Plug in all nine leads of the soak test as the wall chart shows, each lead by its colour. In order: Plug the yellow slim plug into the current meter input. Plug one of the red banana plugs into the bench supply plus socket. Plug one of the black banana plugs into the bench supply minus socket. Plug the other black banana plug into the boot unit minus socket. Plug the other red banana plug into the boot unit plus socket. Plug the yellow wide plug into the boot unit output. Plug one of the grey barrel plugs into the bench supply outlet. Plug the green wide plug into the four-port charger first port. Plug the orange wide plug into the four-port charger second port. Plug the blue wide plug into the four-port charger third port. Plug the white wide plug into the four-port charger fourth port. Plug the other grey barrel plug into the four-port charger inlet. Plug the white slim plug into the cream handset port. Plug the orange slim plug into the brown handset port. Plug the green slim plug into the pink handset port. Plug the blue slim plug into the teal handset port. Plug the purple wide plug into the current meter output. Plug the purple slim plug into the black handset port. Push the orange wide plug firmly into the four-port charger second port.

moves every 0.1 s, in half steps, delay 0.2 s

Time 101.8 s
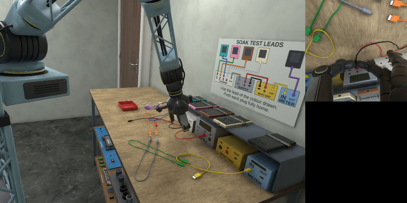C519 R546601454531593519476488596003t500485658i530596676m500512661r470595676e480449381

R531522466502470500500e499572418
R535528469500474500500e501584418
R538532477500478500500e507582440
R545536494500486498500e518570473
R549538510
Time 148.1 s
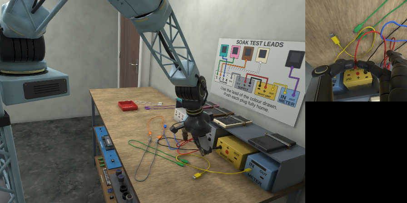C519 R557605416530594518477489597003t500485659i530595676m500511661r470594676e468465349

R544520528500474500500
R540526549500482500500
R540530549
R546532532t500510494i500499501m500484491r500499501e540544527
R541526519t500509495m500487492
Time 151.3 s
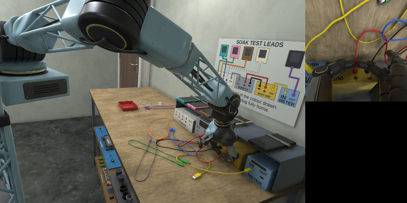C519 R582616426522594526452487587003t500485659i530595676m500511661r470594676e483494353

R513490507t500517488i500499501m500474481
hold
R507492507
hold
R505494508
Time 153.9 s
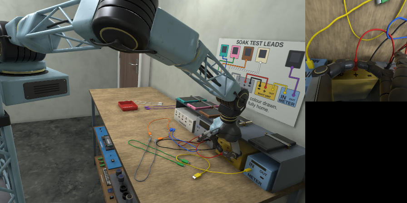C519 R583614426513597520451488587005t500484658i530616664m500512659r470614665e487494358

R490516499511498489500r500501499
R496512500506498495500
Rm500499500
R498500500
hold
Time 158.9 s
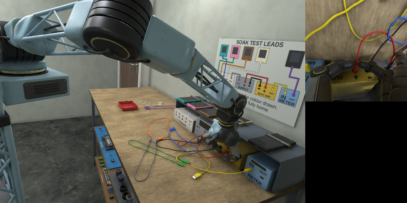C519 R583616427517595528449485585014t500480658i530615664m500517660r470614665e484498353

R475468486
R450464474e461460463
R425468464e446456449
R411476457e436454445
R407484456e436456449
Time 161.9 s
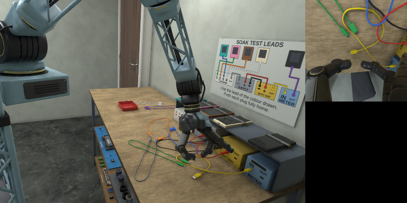C519 R551607404518594472596490527024t500475658i530625657m500523660r470623658e480452377

R508504497498558502500e525530514
R510504499498558502500e525528516
R510506501500558504500e523530514
R508506499500558504500e521532510
R510504499500558502500e519532508
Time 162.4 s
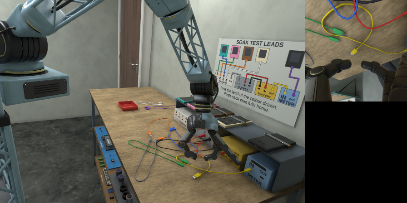C519 R553608403499594466596492474024t500475658i530625657m500523660r470623658e486458382

R510506501500556502500e518532505
R512506501500552502500e516532503
R510506501500542502500e514528501
R510504503500530502500
R506504502500518500500
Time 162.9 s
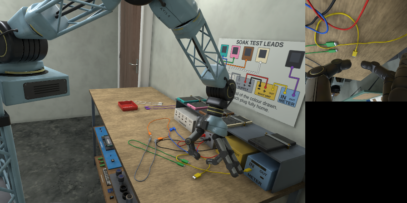C519 R556609403479594472569494428024t500475658i530625657m500523660r470623658e492468383

hold
hold
R500498500500500500500
hold
hold
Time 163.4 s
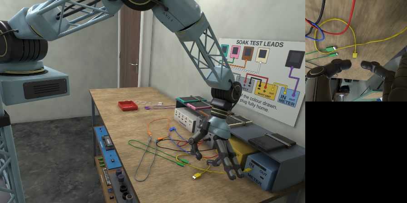C519 R556610403477594474563494422024t500475658i530625657m500523660r470623658e493470384

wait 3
R494518496502502500500
R489534491502504500500
R487546489500506500500
R491544493500506500500e507530491
R494540498
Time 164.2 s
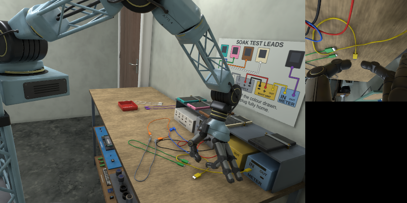C519 R555615402476594475561495421024t500475658i530625657m500523660r470623658e494473383

R496532496
R498526500
R500518502500500500500
R500510500
hold
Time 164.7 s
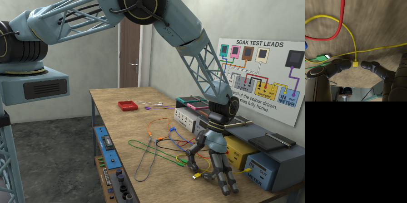C519 R554624401475594476559495420024t500476658i530625657m500523660r470623658e495478383

hold
hold
hold
Rt500499502
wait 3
R500506498500502500500t500503501m500497500
R500504498t500504501m500495500
R500504496498502500500
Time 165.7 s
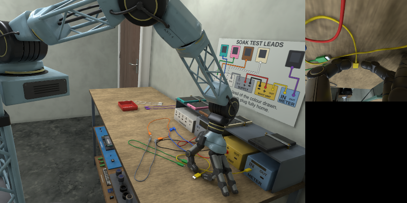C519 R554624402475594477559496420023t500476657i530625657m500522660r470623658e495479382

R500504498498502500500t500503500m500495500
Rt500503500m500495500
Rm500495500
Rt500500501m500499500
Rt500499500i500499501m500498498
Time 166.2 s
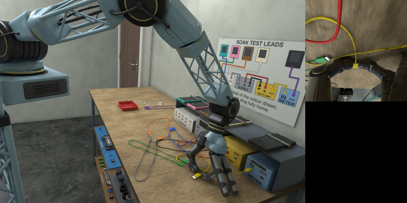C519 R554624401475594477558495419011t500480657i530625657m500515660r470623658e495479382

R498504498t500501499i500496503m500496497r500498502
Ri500494505r500495504
Rt500502500i500493506m500496499r500494505
Ri500492506
R502500502r500495504
R505496506t500503500i500492506m500496499
R509488509t500503499i500492506
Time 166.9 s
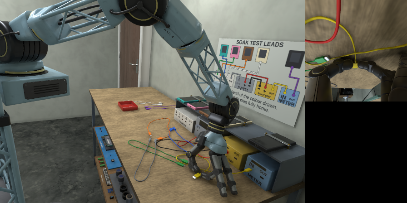C519 R554624401476594476558494419010t500480657i530621660m500514659r470617663e495478383

R511480509t500503499i500492506
R511474507t500504499i500492505m500495498r500498501e498496498
R510472505i500492505r500497502
R504482502t500502499i500492505m500497499r500496502
Ri500496503r500496502
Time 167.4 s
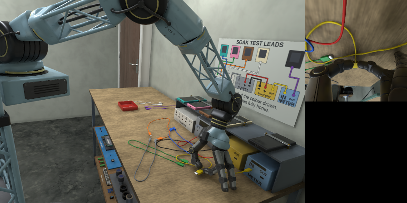C519 R557619403475594476558495419008t500481658i530610668m500513660r470612667e496477384

Ri500499500r500497502
R500500500i500502499r500497502
R500496500t500503498m500496498r500499501
R500480502t500505497i500499501m500493496r500497502
R500458500i500494503m500492496r500495503
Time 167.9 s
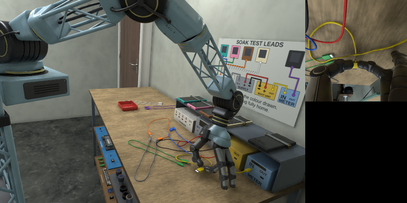C519 R557618403475594477558495419008t500482658i530607670m500513660r470607670e495476384

R500430500t500506497i500493504m500491496r500495503e480456494
R500410500i500493503r500495502e473444492
R500398498i500494503m500490495r500496502e470438496
R500394494t500508496m500488493r500496502e468438497
R500400478t500509495m500486492r500495502e467444491
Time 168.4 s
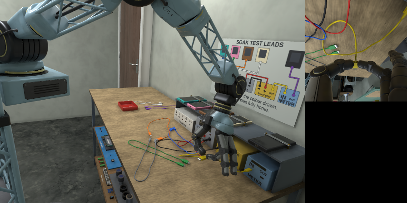C519 R557599403476594476558495419008t500482658i530598675m500513661r470600674e490464383

R501410464500498502500t500510494i500498501m500484491e467452487
R501436458500490502500t500511494m500483490r500497501e471466484
R501462460500480502500t500512493i500499500m500481489
R500482454500466502500t500513493
R501488444500456500500m500480488
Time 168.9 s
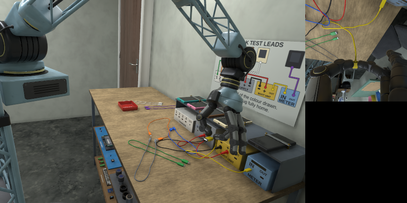C519 R558580396477594475562495422008t500482658i530595676m500513661r470595676e482453380

R501494442500448500500e471484468
R501500444500444500500e471486464
R502506448500442498500e469486465
R502506452500442498500e469486467
R502508456500442498500e467490465
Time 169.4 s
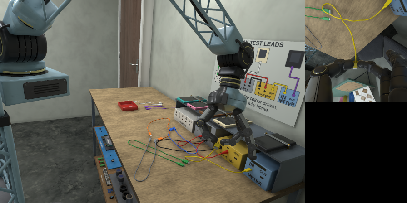C519 R558578382489594468590496456008t500482658i530595676m500513661r470595676e476449373

R503510458500442498500e467492463
R505518464500442498500e471498462
R506522472500442498500e475504462
R509528493500442500500e482510468
R511530511500442498500e488512473
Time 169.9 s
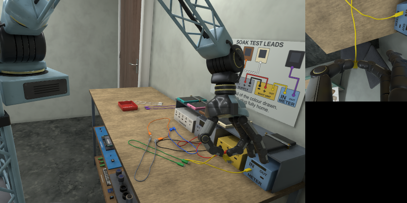C519 R560581371508594467600495508008t500482659i530595676m500513661r470595676e468447364

R512528527502442498500e490512477
R510522529502442498500e490512477
R507522533502442500500e490516475
R509520533500444498500e490518473
R509522533502444498500
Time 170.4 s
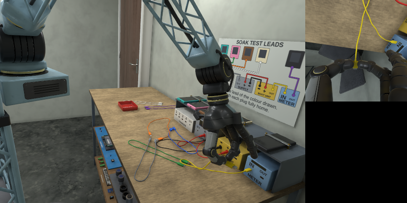C519 R564589376525594478578494562008t500482659i530595676m500513661r470595676e464451355

R509520533502442500500
R507522533502442500500e491532467
R509520535502442498500e491538463
R509522537502442498500e493544461
R511522537502442500500e497550464
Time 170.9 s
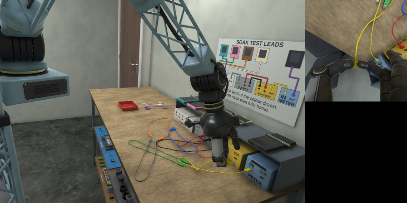C519 R566595386532594494536493593008t500482659i530595676m500513661r470595676e462458348

R511524541502442500500e501560464
R513524541502442500500e503566466
R512526545502442500500e506572470
R514530549502444500500e514578477
R516530549502450500500e519576486
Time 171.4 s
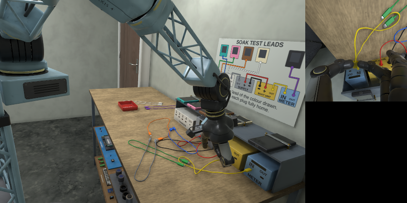C519 R569601397530595512484492598008t500482659i530595676m500513661r470595676e463474339

R520530548502458500500
R523530544502470498500
R525532540500482498500
R533534533
R544534528t500512492i500499501m500483490r500499501e540542529
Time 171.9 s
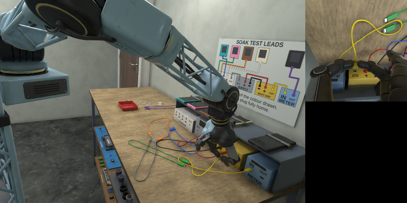C519 R574609409524594523452491587008t500482659i530595676m500513661r470595676e470490340

R541528519t500508494m500488494r500498501
R531518513t500509494m500487493
R517506507t500510494m500483490r500499500
R508502505t500509495m500485491
Rt500510495m500483490r500499501
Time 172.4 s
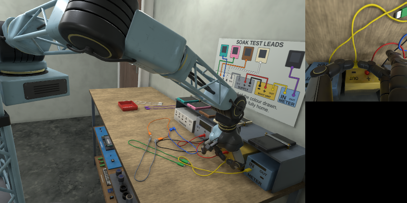C519 R583615414524594523451491587008t500482658i530594677m500513661r470595676e477497345

Rt500511494m500481489r500499501
Rt500512493m500480487
Rt500510495m500484491r500498501
hold
hold
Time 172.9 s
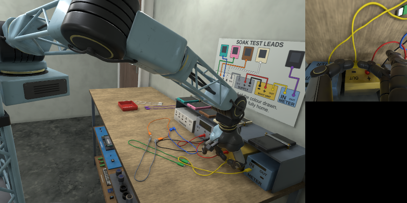C519 R583615414524594523452491587008t500482659i530594677m500513661r470596676e478497346

hold
hold
R506498500
R510496501
R514496503t500511493m500483490
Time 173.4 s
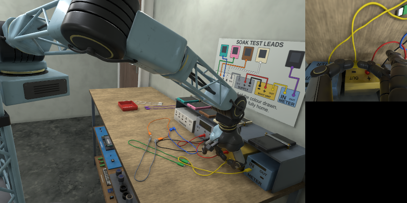C519 R583615414524594523452491587008t500482659i530594677m500513661r470596676e477497346

R514496503t500512493i500501500m500482489
R512500505t500514492m500480488
R509504507m500479487
R509506507
R511506507
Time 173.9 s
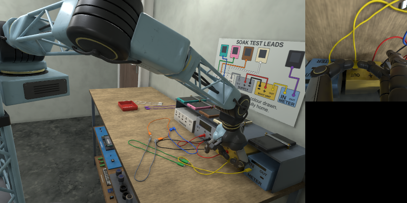C519 R586614415524594523451491587008t500482659i530595676m500513661r470596676e479498347

R512506505
R512504505
hold
hold
hold
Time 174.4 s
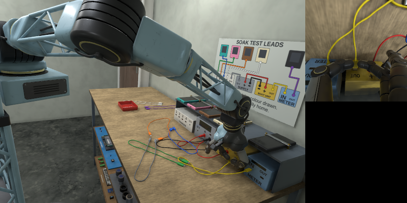C519 R588616415524594523451491587007t500482659i530595676m500513662r470598675e480500348

hold
hold
hold
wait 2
R504498502493502509500
R504494500489502517500
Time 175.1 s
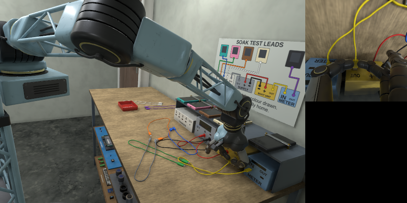C519 R588616415524594523451491586007t500482659i530595676m500513662r470598675e480500348

R504494502491502515500
R506494502493502509500
R508496503496502506500e515506517
R510498505
hold
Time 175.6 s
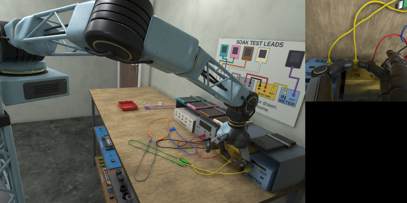C519 R588614415514597518450491586007t500482659i530595677m500513662r470598675e485499354

hold
R508500503t500513492i500503498m500480487r500499500
R506500500t500507495i500514492m500490492r500510494
R502500500t500499498i500522486m500501497r500523485
R496500502t500497499i500520487m500505498r500516490
R490500499506504496500t500496499i500520485m500505499r500511493
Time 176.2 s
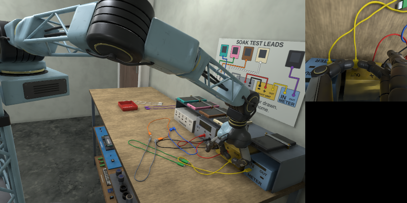C519 R588615415513598517450491586008t500483659i530603672m500514661r470603672e485500355

R485504493513506493500t500497500r500510492
R487510491517506491500i500505495
R492512497515504493500i500499500r500504496
R496508500508502495500i500499501r500503497
R498504500504502498500
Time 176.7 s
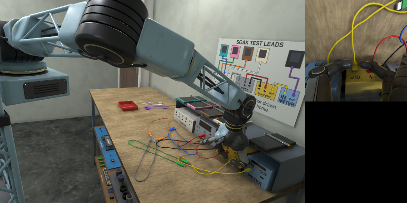C519 R586616415518595524453487587016t500479658i530626656m500519660r470623659e481501349

Rr500504496
hold
hold
hold
hold
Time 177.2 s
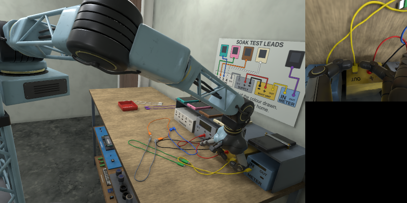C519 R586617415520594527454484588017t500479658i530625657m500519660r470622660e479503346

hold
R496502498t500504500m500497500r500503497
R494506496t500505500m500495500
R496506496t500505500m500495500
Rt500504500m500495500
Rt500503500m500495500
R500498500t500503500m500495500
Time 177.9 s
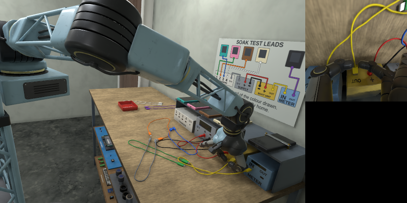C519 R585618414520594527454484588008t500483658i530625657m500514660r470621660e479503346

R500494502498500504500t500504500m500495500
R500492504495500508500t500504500m500496500
R499490508493500511500t500500499m500499499
R499490508495498512500t500502498i500499501m500495497r500502498
R504492504i500496503r500500499
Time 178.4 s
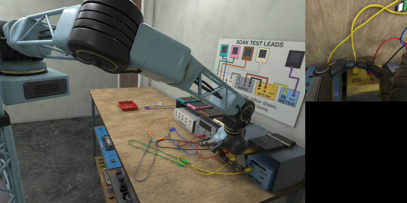C519 R585617414518595526455485588000t500487658i530625657m500509660r470621660e480502347

R508498505498500502500t500504498i500494505m500495497r500498501
R509500507i500493505m500494497r500498502
R509498509i500492506m500493496r500499501e506512504
R513498509t500505497i500492506r500499500e504510504
R515500509i500492505m500492495r500499501
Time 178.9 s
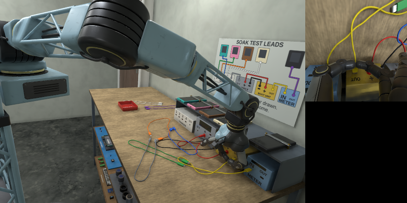C519 R585616415513597523455485588000t500486658i530619662m500508660r470615665e482501351

R517498513t500506497i500492505m500491495r500497502
R521498514i500492505m500490495r500494504
Rt500507496i500492504m500489494
Ri500492505r500494504
R521500516500500500500i500492504r500494504
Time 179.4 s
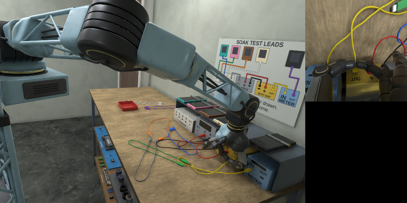C519 R585616414512596523455485588000t500487658i530605671m500508659r470610669e483503351

hold
hold
hold
R517500511
R515500507i500498501
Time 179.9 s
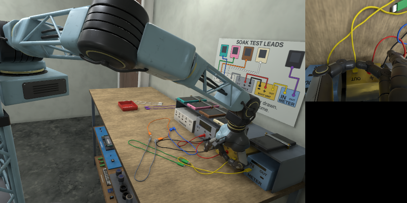C519 R585616414512596523455484588000t500487658i530596675m500508659r470603673e483503351

hold
R515500507
hold
hold
hold
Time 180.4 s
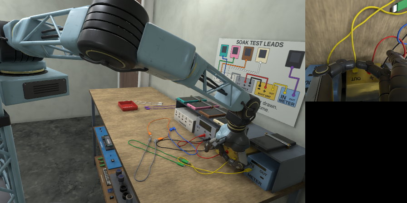C519 R585616414512596524455484588000t500487658i530595676m500508659r470603673e482503351

R509500509500498500500
R505500508
R503502508500498500500
R503500510498496500500
R505500510
R509500513
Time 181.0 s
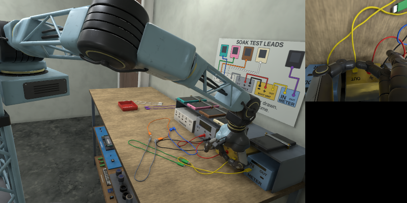C519 R585616415512596524453484587000t500486658i530595676m500508659r470603673e482503351

R511500513
R513502513
R515502513
R515502513
hold
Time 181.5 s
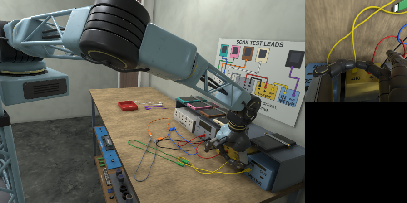C519 R586616415512596523453485587000t500486658i530595676m500508659r470603673e483503351

R513500511
hold
hold
R509500507t500505497i500503499m500491495r500502498
R508500505t500498499i500514493m500501498r500510493
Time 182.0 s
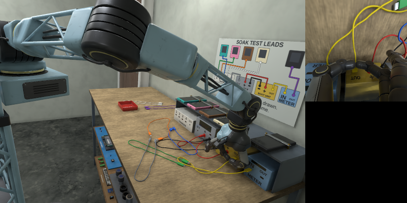C519 R587616415512597523453485587000t500487657i530595676m500508659r470603673e484503352

R504500500t500491500i500524486m500512500r500517488
R502500500t500487502i500522485m500515501r500519486
R500500498t500486504i500516487m500514502
R500498498500500500500t500488503i500508493m500507501
R491484493t500494500i500509492e489494487
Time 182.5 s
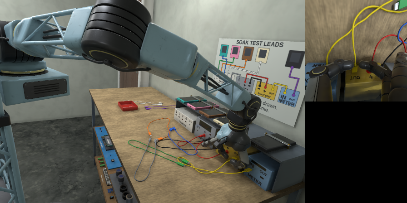C519 R587616415512596523453485587021t500477658i530618663m500521660r470623659e483503352

R475468488t500500499i500505496
R448464478i500503497
R424468470t500502500i500501499
R407478464e431456438
R403486464
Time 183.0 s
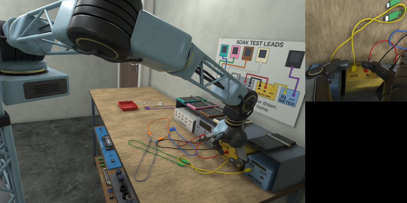C519 R579610412512596523453485587027t500473658i530624657m500524660r470624657e479498347

R412492471502502502500
R432492478502506502500
R457496486500516502500e469470483
R478500494500528500500e486470499
R490500499500540500500e497458512
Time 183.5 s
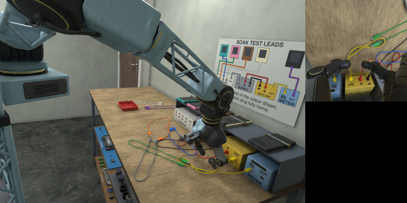C519 R558607404513596523456485589027t500474658i530625657m500524660r470624657e463486334

R490498499500550500500e504444524
R490496499498554498500e509436535
R490498499498554498500
R492498501498552498500
R492498501498552498500
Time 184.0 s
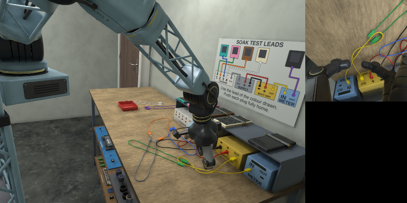C519 R555607403523596514500486599027t500474658i530625657m500524660r470624657e463471341

R492498501498554500500e530430577
R494498500498554500500e532436579
R494498502498554500500
R492498499498556500500
R494498500496558500500e522480548
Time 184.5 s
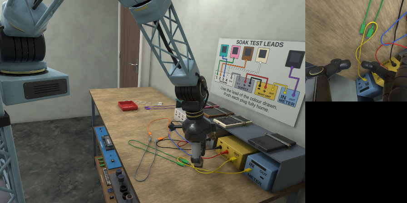C519 R554606403528596501542487590027t500474658i530625657m500524660r470624657e468457355

R494498502496558500500
R494500504496558500500
R496500504496558500500e523496538
R496500506498558500500
R494500504498558502500
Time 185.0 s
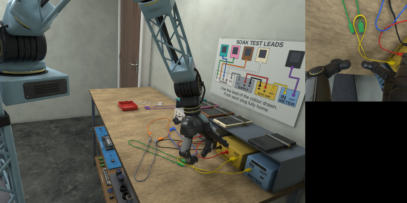C519 R552606403525596485582488556027t500474658i530625657m500524660r470624657e474451368

R496498504498558502500e523506532
R497498508496558502500
R498500506496558502500e524514526
R497500508498558502500
R498500506498558502500
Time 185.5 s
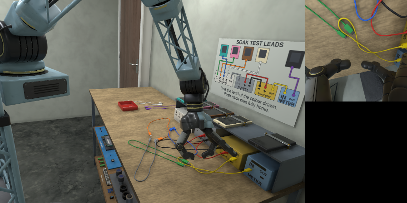C519 R551606403512596473599489507027t500474658i530625657m500524660r470624657e480452376

R498500506498558502500e519518518
R498500506498558502500
R498500504498558502500
R500500506500556502500e515520509
R500500506500556502500
